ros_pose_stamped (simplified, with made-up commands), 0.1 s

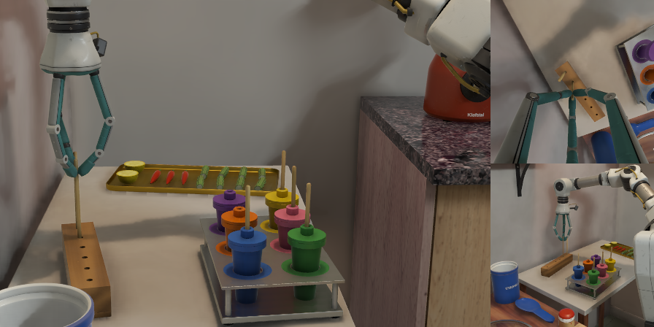R 657 -379 954, 0 2 -100, -47 88 2, 3, tips 0 -7 199, 7 4 199, -7 4 199. Camera 657 807 1301, -20 -94 -28, -98 21 1
pose: {position: {x: 0.6572, y: -0.3785, z: 0.9545}, orientation: {x: -0.242, y: 0.970, z: 0.010, w: 0.001}}
gripper: {position: 0.0025}
thumb: {thumb_x: 0.0000, thumb_y: -0.0068, thumb_z: 0.1995}
index: {index_x: 0.0069, index_y: 0.0039, index_z: 0.1992}
middle: {middle_x: -0.0072, middle_y: 0.0042, middle_z: 0.1989}

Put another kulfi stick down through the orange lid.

pose: {position: {x: 0.6572, y: -0.3785, z: 0.9546}, orientation: {x: -0.242, y: 0.970, z: 0.010, w: 0.001}}
gripper: {position: 0.0000}
thumb: {thumb_x: 0.0000, thumb_y: -0.0035, thumb_z: 0.1983}
index: {index_x: 0.0028, index_y: 0.0019, index_z: 0.1973}
middle: {middle_x: -0.0024, middle_y: 0.0017, middle_z: 0.1970}
